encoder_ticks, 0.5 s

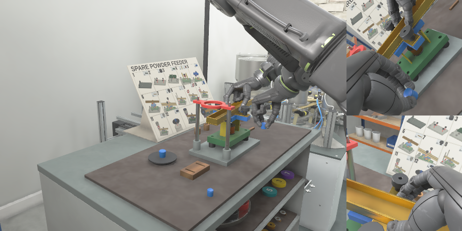R joints 73 66 -77 125 60 -47 72, 498 -140 146, 2 51 -86, 99 8 7, 32, tips 13 16 105, 20 59 106, 6 63 106, -8 36 47, -18 35 43. L joints 123 2 -112 131 66 -74 128, 354 -60 140, 6 -1 -100, -99 14 -6, 6, tips 13 -30 104, 20 -49 105, 6 -48 105, -9 -36 47, -18 -35 43. Torso joints 718. Base. Camera 29 688 397, 64 -71 -29, -75 -67 0
2878,2794,1177,3467,2733,1512,2865,32,13,16,105,20,59,106,6,63,106,-8,36,47,-18,35,43,3452,2069,768,3543,2798,1204,3501,6,13,-30,104,20,-49,105,6,-48,105,-9,-36,47,-18,-35,43,718,0,0,2048

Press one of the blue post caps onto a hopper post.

2879,2797,1177,3466,2741,1522,2844,16,16,39,98,19,48,102,5,52,102,-8,36,47,-18,35,43,3452,2069,768,3544,2798,1204,3502,0,14,-43,100,19,-41,103,5,-43,103,-9,-36,47,-18,-35,43,718,0,0,2048
